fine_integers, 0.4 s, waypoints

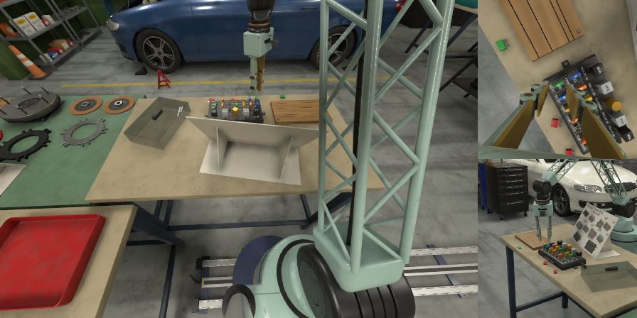R 827 80 122, -7 -4 -100, -82 58 3, 42. Camera 52 207 583, 58 -3 -82, -4 -100 0
82693,7959,12176,14098,-27114,94,4228

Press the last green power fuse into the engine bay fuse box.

89204,-2887,9524,6965,-29297,155,4228
